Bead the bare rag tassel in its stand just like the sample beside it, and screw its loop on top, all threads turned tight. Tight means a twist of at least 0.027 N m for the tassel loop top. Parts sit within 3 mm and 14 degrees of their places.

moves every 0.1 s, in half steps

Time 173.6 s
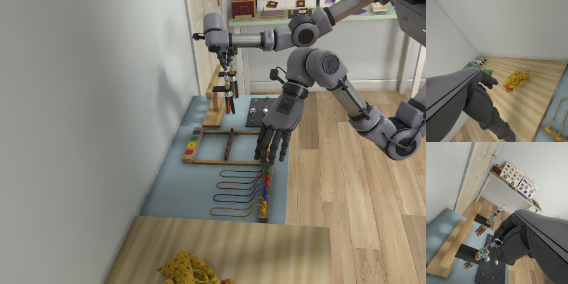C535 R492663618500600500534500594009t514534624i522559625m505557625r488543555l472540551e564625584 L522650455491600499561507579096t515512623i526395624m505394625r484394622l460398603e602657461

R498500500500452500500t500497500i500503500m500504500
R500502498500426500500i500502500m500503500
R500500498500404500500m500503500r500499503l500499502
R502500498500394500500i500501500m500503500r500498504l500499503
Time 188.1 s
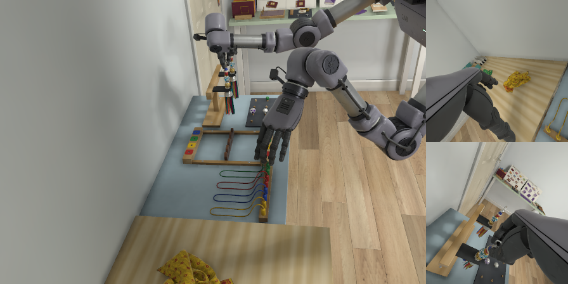C535 R492663619500600500530500595010t514533624i521556626m505559625r488542556l472540551e565628584 L522650455491600499561507579096t515512623i526395624m505394625r484394622l460398603e602657461

R502500498500426500500i501508500m500505500r500498506l500499504
R500500498500404500500t501498500m500502500r500498507l500499504
R500500498500394500500i500502500r500499506l500499505
R500500500500392500500t500502500r500500504
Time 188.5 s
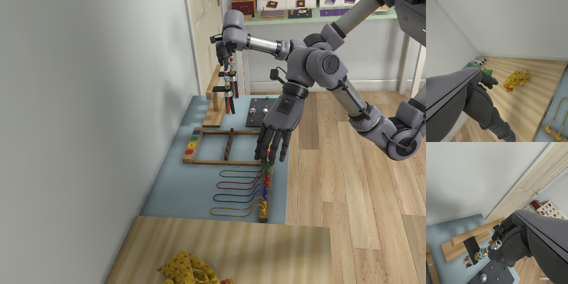C535 R493664618501600500467501594020t515529624i522564626m505564625r489540563l473538556e576644587 L522650455491600499561506579096t515512623i526395624m505394625r484394622l460398603e602657461

R502500500500390502500l500499503
R502500498500392502500t500501500
R502500498500392500500r500500501
R500498500498390500500
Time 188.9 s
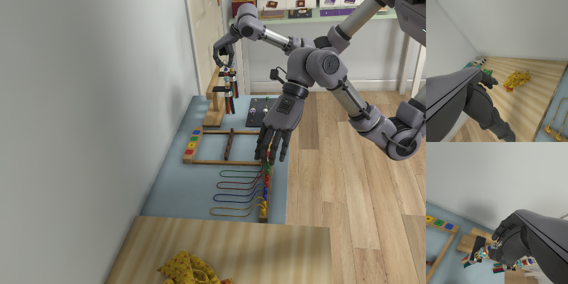C535 R493664618500600501405500532019t515530624i522564625m505564625r489540566l473538559e586653599 L522650455491600499561506579096t515512623i526395624m505394625r484394622l460398603e602657461

R500498500498392500500
R502498500498394500500
R502500500498392498500
R502500502498392498500
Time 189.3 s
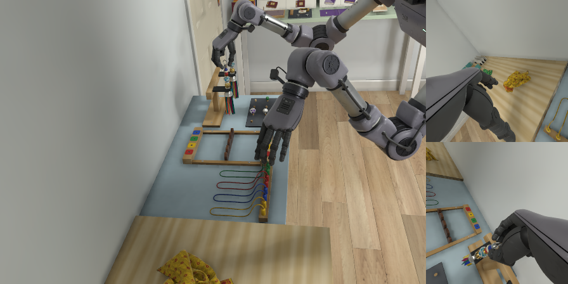C535 R493664618500600501410501455019t515530624i522564625m505564625r489540566l473538559e588648616 L522650455491600499561506579096t515512623i526395624m505394625r484394622l460398603e602657461

R500498502498392498500
R500498502498396498500
R500496502496414501500
R500496502498436500500
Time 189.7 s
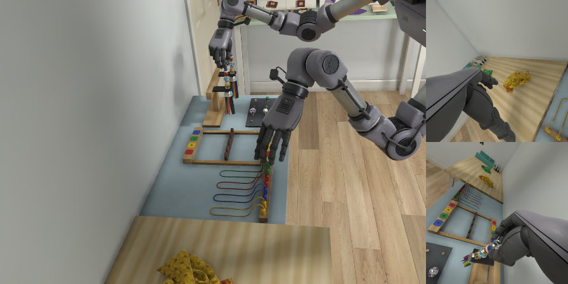C535 R493663618499600500459500409019t515530624i522564625m505564625r489540566l473538559e577635620 L522650455491600499561507579096t515512623i526395624m505394625r484394622l460398603e602657461

R502500502500464500500
hold
hold
hold
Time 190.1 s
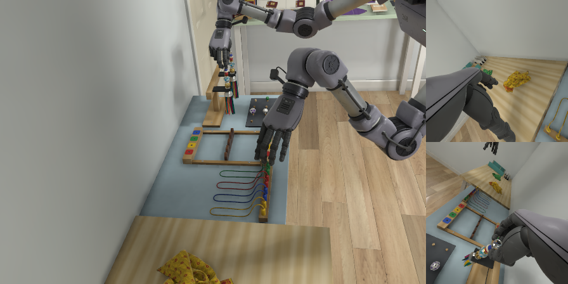C535 R494663618500600500468500405019t515530624i522564625m505564625r489540566l473538559e573630619 L522650455491600499561506579096t515512623i526395624m505394625r484394622l460398603e602657461

Rt500502500i500499500m500499500
Rt500505500i500495500m500495500
Rt500505500
Rt500505500i500495500m500495500
Rt500505500i500495500m500495500
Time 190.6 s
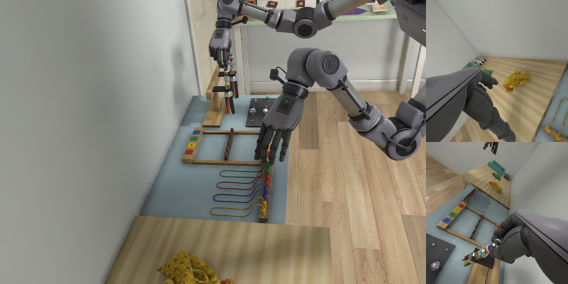C535 R494663618500600500468500405010t515534624i522559625m505559625r489540566l473538559e573630619 L522650455491600499561506579096t515512623i526395624m505394625r484394622l460398603e602657461

Rt500503500i500495500m500495500
Rt500502499i500499499m500499499
Rt501508497i500497498m500498498r500500499
Rt501514495i500495498m500496497r500500497l500500498
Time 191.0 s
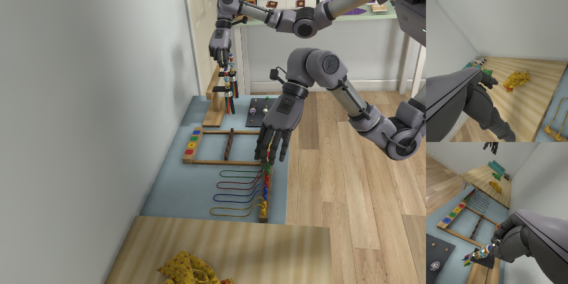C535 R494663618500600500468500405007t515536625i521557625m505557625r489540566l473538559e573630619 L522650455491600499561507579096t515512623i526395624m505394625r484394622l460398603e602657461

Rt501515495i499493498m500494497
Rr500500497l500500497
Rr500500497
Rl500500498
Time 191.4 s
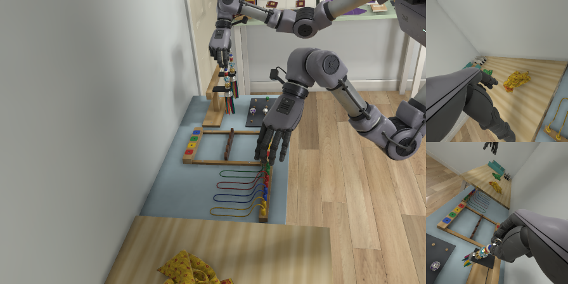C535 R494663618500600500468500405005t515537624i521557625m505557625r489540562l473538556e573630619 L522650455491600499561507579096t515512623i526395624m505394625r484394622l460398603e602657461

Rr500500497l500500498
hold
Rr500501497l500501498
hold
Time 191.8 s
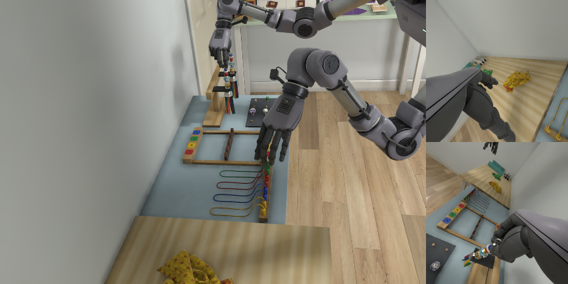C535 R494663618500600500468500405005t515537624i521557625m505557625r488541559l473538554e573630619 L522650455491600499561507579096t515512623i526395624m505394625r484394622l460398603e602657461

hold
R500500500500506500500r500501498l500501498
R500500500500514500500
R502502500500526500500
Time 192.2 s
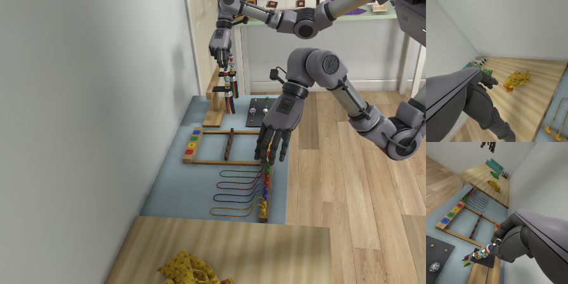C535 R494664618500600500465500406005t515537624i521557625m505557625r488542557l473539552e574632619 L522650455491600499561507579096t515512623i526395624m505394625r484394622l460398603e602657461

R500502500500540500500
R500502500500566500500
R500502498500590500500
R501502496498602500500
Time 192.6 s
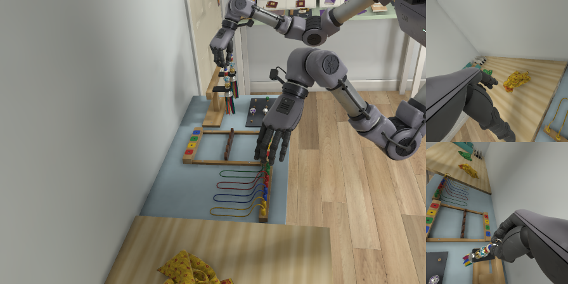C535 R494664618500600500432500426005t515537624i521557625m505557625r488542556l472539551e584642621 L522650455491600499561506579096t515512623i526395624m505394625r484394622l460398603e602657461

R499502496498604500500
R499502496500604500500
R497502496502606500500
R497502496502606500500
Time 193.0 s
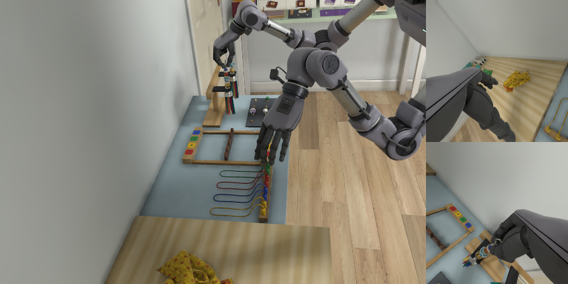C535 R493664617500600499400500504005t515537624i521557625m505557625r488542556l472539551e589652609 L522650455491600499561506579096t515512623i526395624m505394625r484394622l460398603e602657461

R498502498502606500500
R498502498502608500500
R498502498502606498500
R498502498502606498500
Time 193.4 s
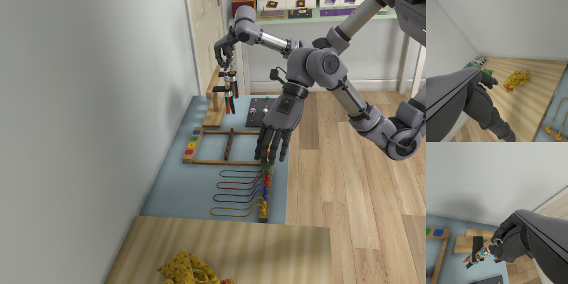C535 R493664617499600499431500572005t515537624i521557625m505557625r488542556l472539551e583651592 L522650455491600499561507579096t515512623i526395624m505394625r484394622l460398603e602657461

R496502499502606498500
R496502499502606498500
R498502500500602498500
R500500500500586498500
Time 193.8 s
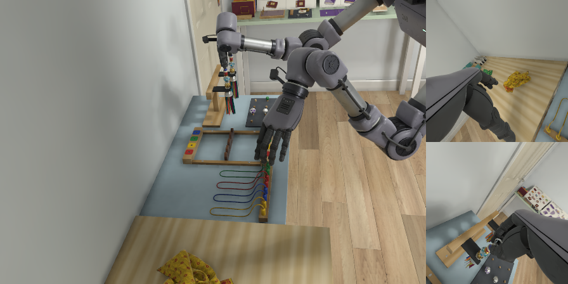C535 R492664618499600499501501600004t515537624i521557625m505557625r488542556l472539551e571637584 L522650455491600499561507579096t515512623i526395624m505394625r484394622l460398603e603657461

R502500500502562498500
R502500500502532498500t503513495i499493497r500501500l500501500
R502500500500510500500
hold
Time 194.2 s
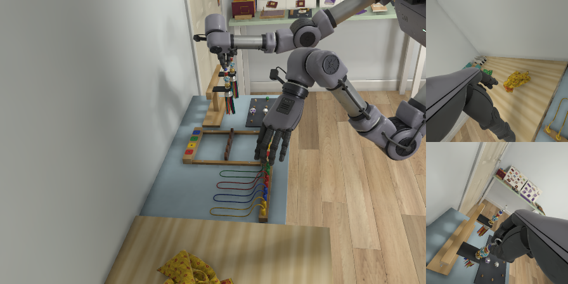C535 R492664618500600500530500596004t516538624i521557625m505557625r488543556l472540551e565628584 L522650455491600499561507579096t515512623i526395624m505394625r484394622l460398603e602657461

hold
hold
R498500500t500509497i500495498m500496498
R498500502500498500500t500503499i500498499m500499499
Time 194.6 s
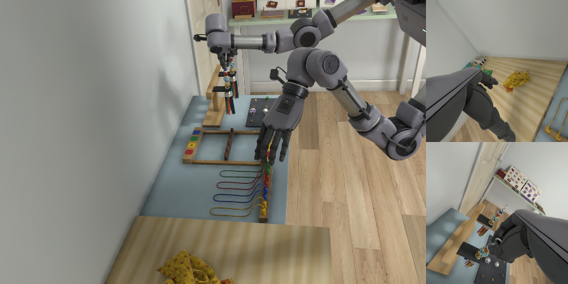C535 R492664618500600500529500596004t516538624i521557625m505557625r488543556l472540551e565628584 L522650455491600499561506579096t515512623i526395624m505394625r484394622l460398603e602657461

R500500502t500499500i500501500m500501500
R503500504500496500500
R501500504500494500500t500499500i500501500m500501500
R501500506500490500500i500501500m500501500
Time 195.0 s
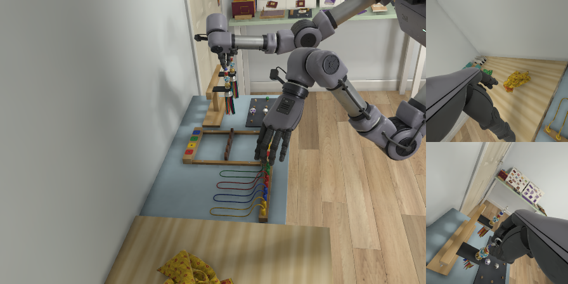C535 R493664618500600500526500597008t516535624i521559625m505558625r488543556l472540551e566629584 L522650455491600499561506579096t515512623i526395624m505394625r484394622l460398603e602657461

R500498502500474500500t500497500i500503500m500504500
R500500500500454500500t500496500i500504500m500505500
R500502498500428500500m500503500
R500500500500408500500t500499500r500499501l500500501
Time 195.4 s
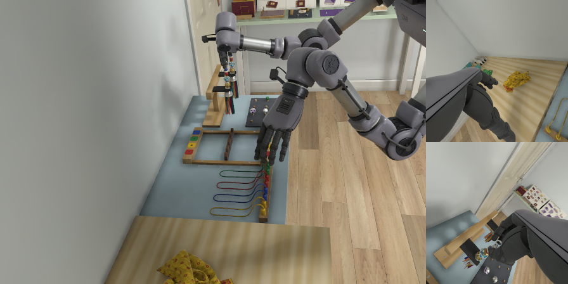C535 R492664618500600500485500599016t516532624i522563625m505563625r488543556l472540551e572639585 L522650455491600499561506579096t515512623i526395624m505394625r484394622l460398603e602657461

R502500500500398500500
R502500500500396500500r500500501
R502500498500394500500
R502500498500394500500
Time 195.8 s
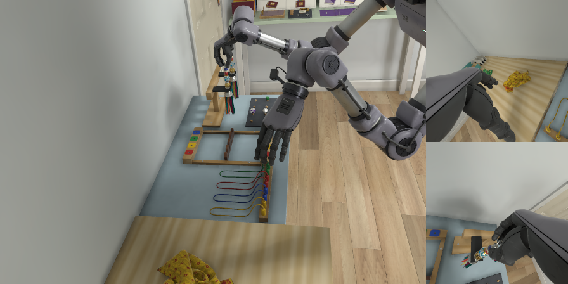C535 R493664618500600500427501569016t516532624i522563625m505563625r488543557l472540552e583651593 L522650455491600499561506579096t515512623i526395624m505394625r484394622l460398603e602657461

R500500498500394500500
R500498500500396500500
R502498500498394500500
R502500500498398500500
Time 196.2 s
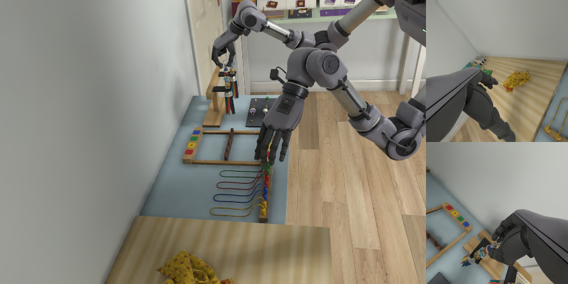C535 R493664618500600501401500489016t516532624i522563625m505563625r488543557l472540552e588652609 L522650455491600499561506579096t515512623i526395624m505394625r484394622l460398603e602657461

R502500502498396500500
R502500502498396498500t500499500r500498503l500498503
R501498504498394498500r500498506l500499504
R500498502496400499500t499499500r500498507l500499504
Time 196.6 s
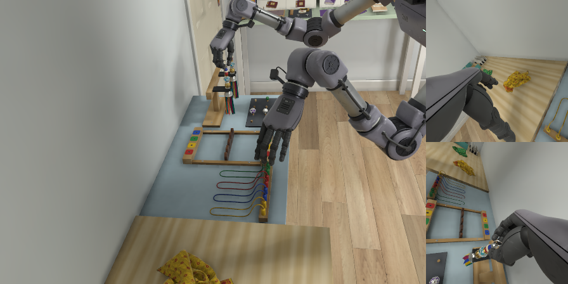C535 R493664618500600501436501423017t516531624i522563625m505563625r489541561l473539555e583642620 L522650455491600499561507579096t515512623i526395624m505394625r484394622l460398603e602657461

R500498502496416499500m500501500r500499505l500499504
R502498500498440500500r500500503
R502498500500466500500t500499500l500499502
Rr500500501
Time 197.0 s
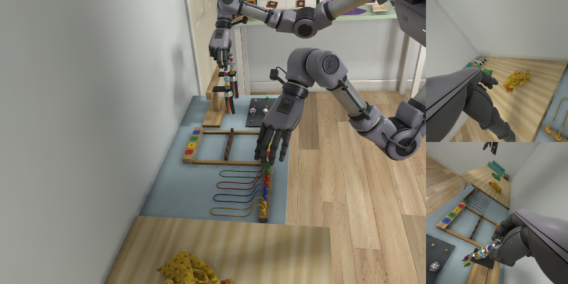C535 R494663618500600499468499405017t515531624i522563625m505563625r489540565l473538559e573630619 L522650455491600499561507579096t515512623i526395624m505394625r484394622l460398603e602657461

R500500500l500500501
hold
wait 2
Rt500503500i500497500m500498500
Rt500504500i500496500m500496500
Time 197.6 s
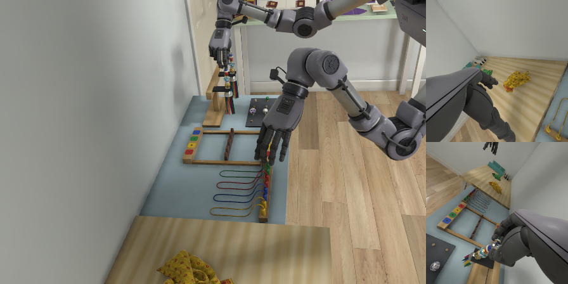C535 R494663618500600500468500405017t515531624i522562625m505563625r489540566l473538560e573630619 L522650455491600499561506579096t515512623i526395624m505394625r484394622l460398603e602657461

Rt500504500i500495500
Rt500504500i500495500m500496500
Rt500504500i500495500m500496500
Rt500499500i500495500m500496501
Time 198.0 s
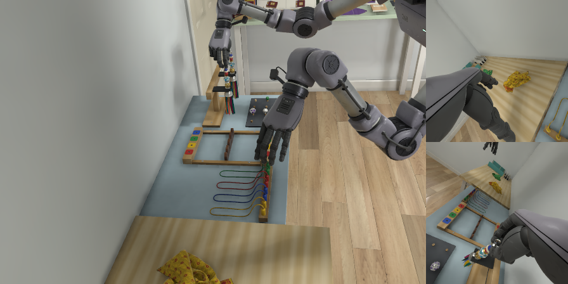C535 R494663618500600500468500405008t515535624i521557626m505558625r489540566l473538560e573630619 L522650455491600499561507579096t515512623i526395624m505394625r484394622l460398603e602657461

Ri500500499m500496501
Rt500503499i500498499m500500499
Rt501511497i500497498m500499498r500500499l500500499
Rt501513497i500494499m500498498r500500497l500500497
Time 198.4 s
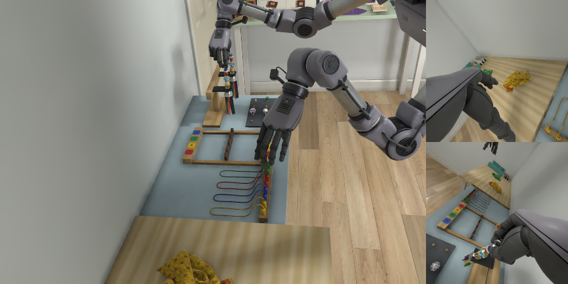C535 R494663618500600500468500405007t515535624i521556625m505557625r489540566l473538559e573630619 L522650455491600499561507579096t515512623i526395624m505394625r484394622l460398603e602657461

R498500500m500496498
Rt501509497r500500497l500500498
Rr500500497l500500498
Rl500500498
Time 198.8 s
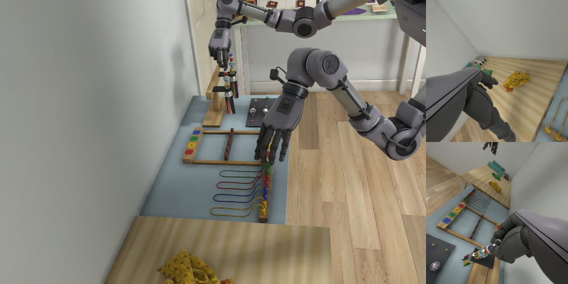C535 R493663618500600500468500405005t515536624i521556626m505557625r489540562l473538556e573630618 L522650455491600499561507579096t515512623i526395624m505394625r484394622l460398603e602657461

Rr500500497l500500498
hold
Rr500501497l500501498
hold
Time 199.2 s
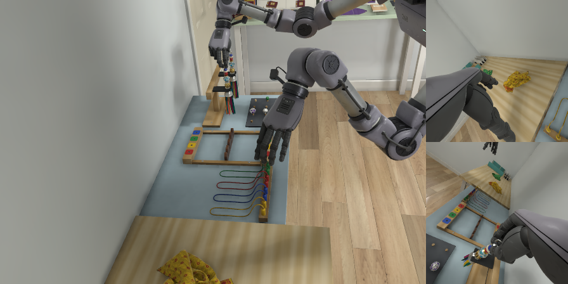C535 R493663618500600500468500405005t515536624i521556626m505557625r488541558l473538553e573630618 L522650455491600499561507579096t515512623i526395624m505394625r484394622l460398603e602657461

hold
R500502500500506500500r500501499l500501498
R500502500500514500500
R502502500500526500500
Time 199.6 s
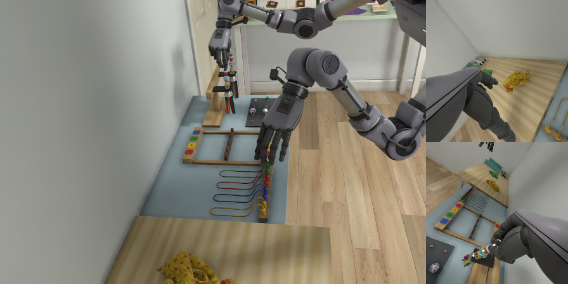C535 R493663618500600500462500408005t515536624i521556626m505557625r488542557l472539551e574631619 L522650455491600499561506579096t515512623i526395624m505394625r484394622l460398603e602657461

R502502498500540500500t502510497i499493497m500495498r500501499l500501499
R500504498500564500500t502511497
R498502498500588500500t502512496m500494497
R499502496500600500500t502513495
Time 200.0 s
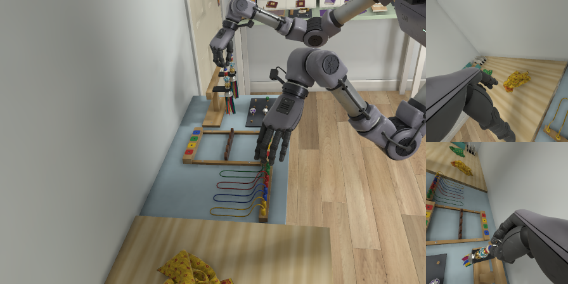C535 R493664618500600500421500439004t515536624i521555625m505556624r488543556l472540551e583642620 L522650455491600499561506579096t515512623i526395624m505394625r484394622l460398603e602657461

R499502496500602500500t502513496
R497502496500602500500
R496502499500602502500i499493497
R496502499500602502500
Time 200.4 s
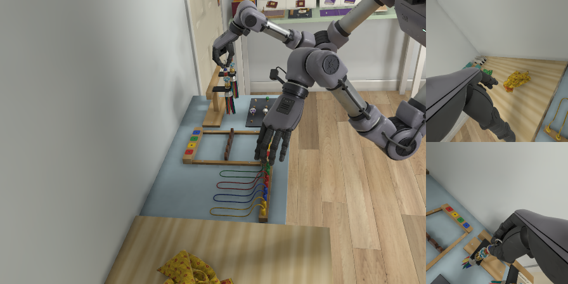C535 R493664617500600499400500509004t515536624i521555625m505556624r488543556l472540551e588652609 L522650455491600499561507579096t515512623i526395624m505394625r484394622l460398603e602657461

R496502499502602500500
R496502501502602498500
R496502501502604498500
R498502500502604500500
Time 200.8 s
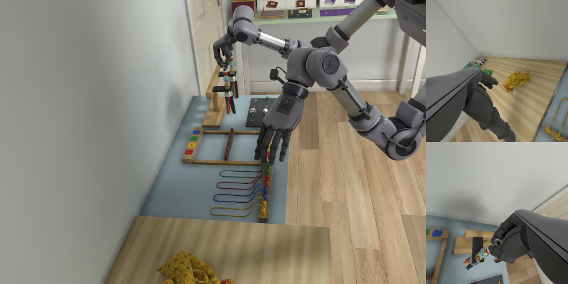C535 R492664618500600499426501567004t515536624i521555625m505556624r488543556l472540551e583651593 L522650455491600499561507579096t515512623i526395624m505394625r484394622l460398603e602657461

R498502500502604500500
R498502500502602498500
R498502502502600498500
R500502502502582498500
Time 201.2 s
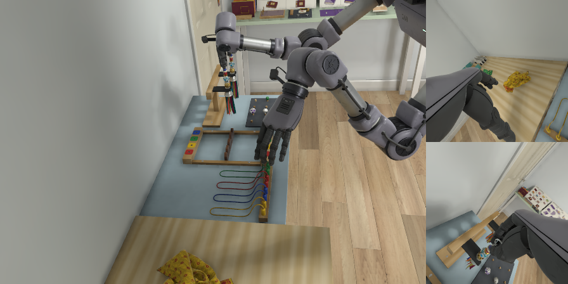C535 R491664618499600499499501600004t515536624i521555625m505556624r488543556l472540551e572638585 L522650455491600499561507579096t515512623i526395624m505394625r484394622l460398603e603657461

R502502502502560498500
R502500500502534500500
hold
Rt501511496i500494498m500496498
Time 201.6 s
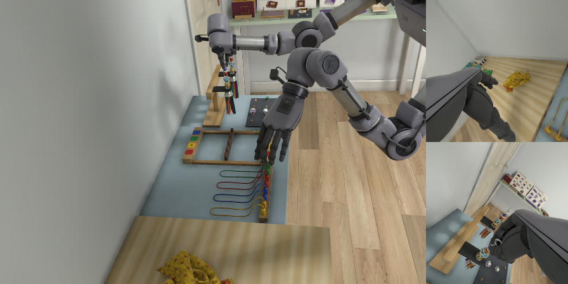C535 R492664618500600500520500598004t515536624i521555625m505556624r488543556l472540551e567631584 L522650455491600499561507579096t515512623i526395624m505394625r484394622l460398603e602657461

Rt501509497i500495499m500497499
hold
R500502500
Rt501506498i500496498m500497499
Rt500502500i500499500m500499500
R502502500498498500500t500499500i500501500m500501500
R502502502
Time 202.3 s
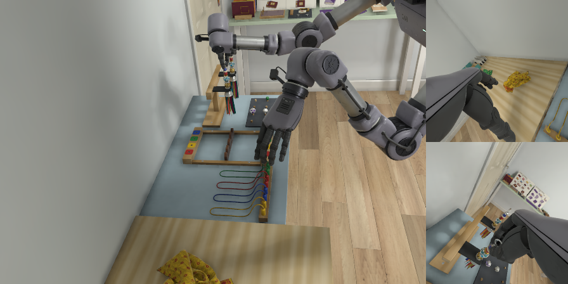C535 R492664618500600500519500598007t515535624i521556626m505557625r488543556l472540551e567631584 L522650455491600499561507579096t515512623i526395624m505394625r484394622l460398603e602657461

R504502501500496500500i500501500m500501500
R504500501500494500500t500499500i500502500m500501500
R504498501500488500500t500497500i500504500m500504500
R502498502500474500500t500495500i500505500m500506500
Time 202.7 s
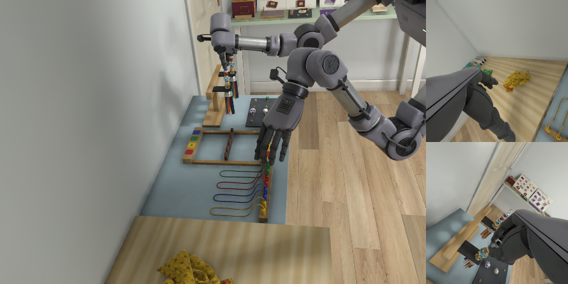C535 R493664618500600500511500599012t515533624i522559626m505560625r488543556l472540551e568633584 L522650455491600499561506579096t515512623i526395624m505394625r484394622l460398603e602657461

R500500500500454500500t500497500i500503500m500504500
R500500500500428500500m500501500
R500500500500410500500i500502500r500498505l500499504
R502500500502402500500r500497506
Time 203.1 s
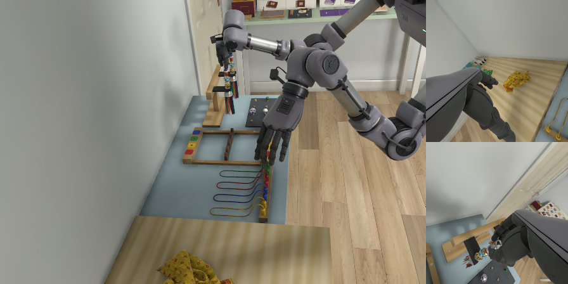C535 R493664618500600499457501590017t515530624i522562626m505563625r488541558l472540553e577645587 L522650455491600499561506579096t515512623i526395624m505394625r484394622l460398603e602657461

R502500500502400500500r500497507l500499504
R500500498500400500500m500501500r500499505l500499504
R500500498498398500500r500500504l500499504
R500500500498400500500l500499504
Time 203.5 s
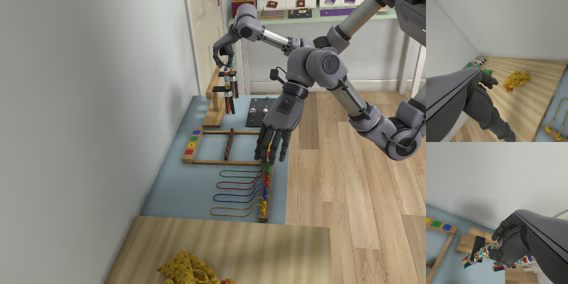C535 R493664618500600500407500538018t515530624i522563626m505563625r489540565l473538558e586652598 L522650455491600499561506579096t515512623i526395624m505394625r484394622l460398603e602657461

R502500500498398500500l500499502
R502498500498400500500
R500498500498398500500
R500500502498400500500
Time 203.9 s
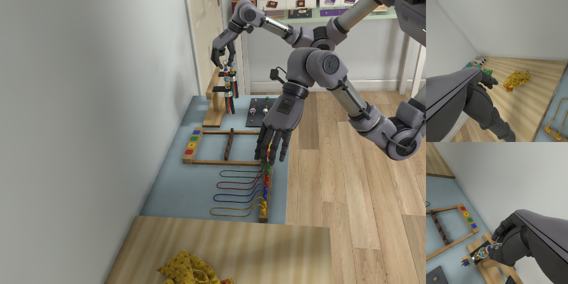C535 R493664618500600501406500465018t515530624i522563626m505564625r489540566l473538559e588649615 L522650455491600499561506579096t515512623i526395624m505394625r484394622l460398603e602657461

R500500502498400498500
R502500502498400498500
R500498502498404500500
R500498502498422500500
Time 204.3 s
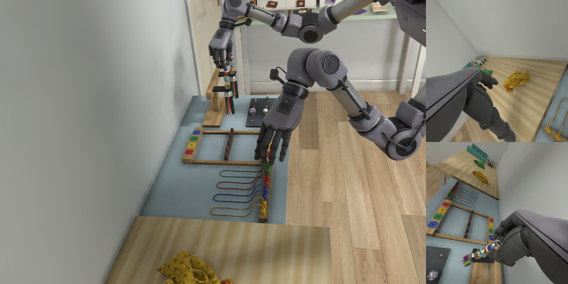C535 R493664618499600500451500413018t515530624i522563626m505564625r489540566l473538559e579637620 L522650455491600499561507579096t515512623i526395624m505394625r484394622l460398603e602657461

R500498500498446498500
R502500500500470498500
hold
hold
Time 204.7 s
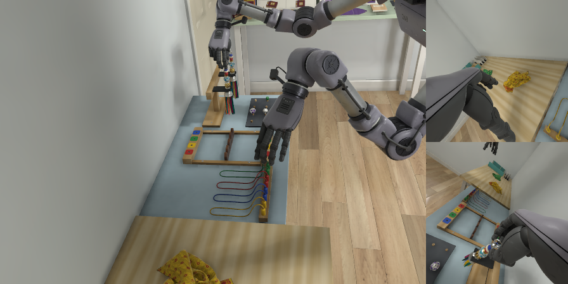C535 R493664618500600500468500405018t515530624i522563626m505564625r489540566l473538559e573630618 L522650455491600499561507579096t515512623i526395624m505394625r484394622l460398603e602657461

R500500500500500500500
hold
hold
Rt500502500i500496499m500499500
Rt500504500i499493499m500496500
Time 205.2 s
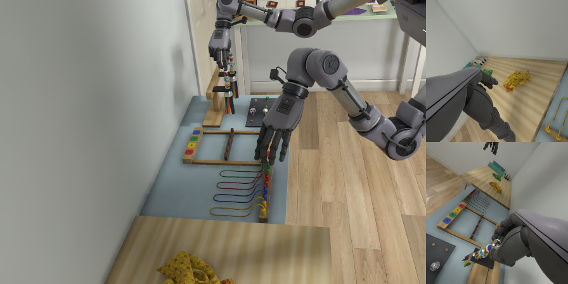C535 R493664618500600500468500405017t515531624i522563626m505563625r489540566l473538559e573630618 L522650455491600499561506579096t515512623i526395624m505394625r484394622l460398603e602657461

R498500500t500504500m500496501
Rt500504500i500496500m500496500
Rt500504500m500495500
Rt500499500i500501500m500495500
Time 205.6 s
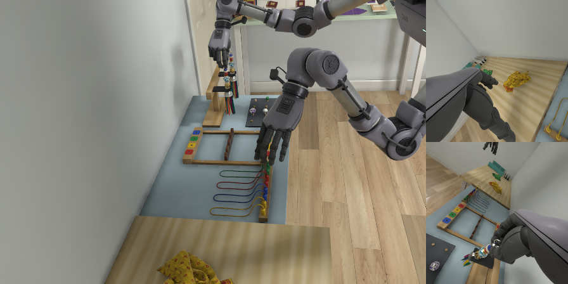C535 R493664618500600500468500405009t515534624i521557625m505559625r489540566l473538559e572629618 L522650455491600499561507579096t515512623i526395624m505394625r484394622l460398603e602657461

Rm500495500
Rm500495500
Rt501506499i500498500m500500499
Rt501510498i500495499m500498498r500501498l500500498
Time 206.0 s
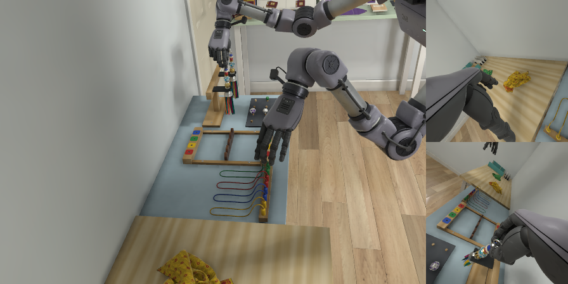C535 R493664618500600500468500405008t515533624i521558625m505553626r489540566l473538559e572629618 L522650455491600499561507579096t515512623i526395624m505394625r484394622l460398603e602657461

Rt501508498i500496499m500499498r500500497
Ri500495498m500497498r500500497l500500497
Rt501507498r500500497
Rt501509497i500494498m500497499r500500497l500500498
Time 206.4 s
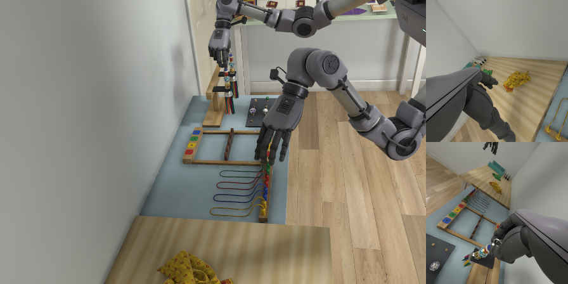C535 R493664618500600500468500405005t515536624i521558625m505554624r489540562l473538556e572629618 L522650455491600499561507579096t515512623i526395624m505394625r484394622l460398603e602657461

Rr500500497l500500498
Rr500501497l500500498
Rr500501497l500501498
hold
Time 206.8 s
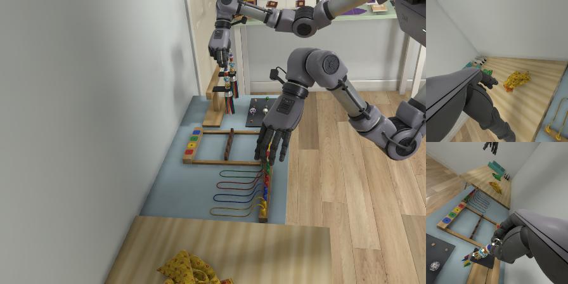C535 R493664618500600500468500405005t515536624i521558625m505554624r488541557l473538553e572629618 L522650455491600499561507579096t515512623i526395624m505394625r484394622l460398603e602657461

Rr500501498l500501498
R498500500500502500500
R500500500500508500500
R500500500500516500500r500501499l500501499
R502502500500526500500
